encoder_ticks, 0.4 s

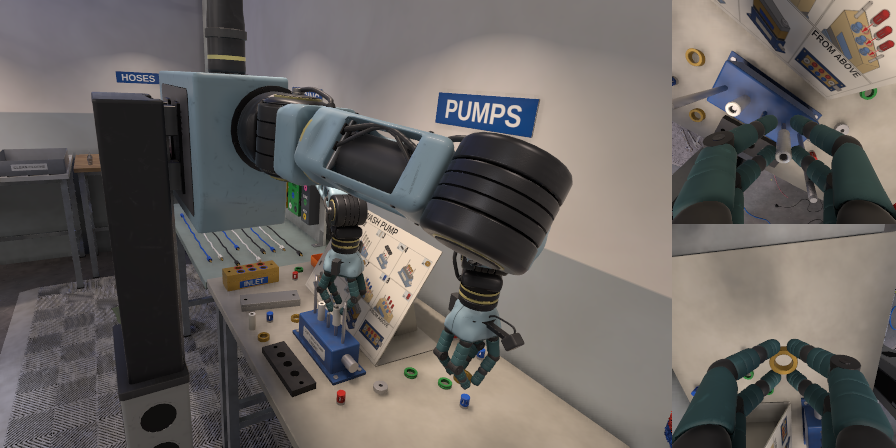R joints 87 84 -118 122 -108 64 48, 342 -341 963, 0 0 -100, -100 9 0, 6, tips 19 -11 130, 19 11 131, -19 10 131, -19 -11 130. L joints 69 11 -106 108 -116 79 47, 286 -30 942, 0 1 -100, 57 -82 -1, 11, tips 19 14 131, 19 -14 131, -19 -15 132, -19 14 131. Torso joints 834. Base. Camera -144 -723 1410, 48 82 -32, 87 -49 5
3036,2998,707,3442,819,2781,2595,6,19,-11,130,19,11,131,-19,10,131,-19,-11,130,2836,2178,841,3282,726,2944,2586,11,19,14,131,19,-14,131,-19,-15,132,-19,14,131,834,0,0,2048

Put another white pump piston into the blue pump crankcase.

3036,2999,707,3442,819,2781,2595,3,19,-11,130,19,9,130,-19,9,130,-19,-10,130,2808,2170,815,3243,696,2913,2577,12,19,14,131,19,-14,131,-19,-3,127,-19,3,127,834,0,0,2048
